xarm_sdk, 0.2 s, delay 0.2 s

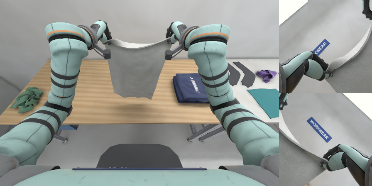R 491 -125 1322, 61 10 -79, 78 12 62, 0, tips 14 37 104, 17 50 104, 2 45 107. L 496 119 1323, 61 -12 -79, -77 15 -62, 2, tips 13 -28 105, 19 -42 105, 3 -44 107. Base. Head 0 53. Camera 72 -6 1528, 60 0 -80, 0 -100 0
right.set_servo_cartesian([491.2, -125.0, 1321.6, 141.7, 0.0, 99.0])
right.set_gripper_position(0)
right.move_thumb(14.1, 37.1, 103.8)
right.move_index(17.5, 50.0, 104.2)
right.move_middle(2.4, 45.3, 106.6)
left.set_servo_cartesian([495.5, 119.4, 1322.6, -141.9, 0.0, -100.9])
left.set_gripper_position(23)
left.move_thumb(13.0, -28.1, 105.3)
left.move_index(18.7, -42.0, 105.5)
left.move_middle(2.8, -43.9, 107.1)
base.move(0.0, 0.0, 0.0)
head.move(0.0, 52.7)

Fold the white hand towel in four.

right.set_servo_cartesian([492.3, -122.8, 1321.4, 141.8, 0.1, 98.9])
right.set_gripper_position(6)
right.move_thumb(13.8, 48.0, 99.2)
right.move_index(16.9, 46.2, 103.1)
right.move_middle(3.8, 37.6, 102.9)
left.set_servo_cartesian([496.6, 121.7, 1322.1, -141.9, -0.2, -100.9])
left.set_gripper_position(0)
left.move_thumb(14.1, -47.1, 98.6)
left.move_index(16.8, -30.6, 100.4)
left.move_middle(3.6, -36.2, 103.2)
base.move(-1.8, -27.2, 0.0)
